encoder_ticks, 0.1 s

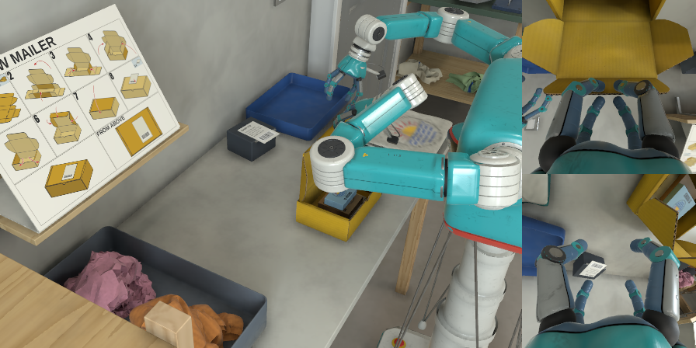R joints 72 61 -58 103 89 -73 -12, 515 -193 1029, 24 32 -92, 32 87 38, 80, tips 0 -47 123, 46 0 123, 0 47 123, -47 0 123. L joints 79 26 -62 125 41 -111 47, 427 27 1066, 71 -6 -70, -42 76 -50, 23, tips 0 18 123, 17 0 123, 0 -18 123, -18 0 123. Torso joints 463. Base. Camera 49 1289 1868, 35 -73 -59, -90 -44 1
2872,2737,1387,3217,3059,1215,1911,80,0,-47,123,46,0,123,0,47,123,-47,0,123,2952,2345,1343,3467,2516,788,2585,23,0,18,123,17,0,123,0,-18,123,-18,0,123,463,0,0,2048

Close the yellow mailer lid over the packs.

2869,2735,1385,3217,3057,1217,1912,80,0,-47,123,46,0,123,0,47,124,-46,0,124,3016,2381,1353,3493,2638,799,2630,67,0,43,123,43,0,123,0,-44,123,-44,0,123,466,0,0,2048
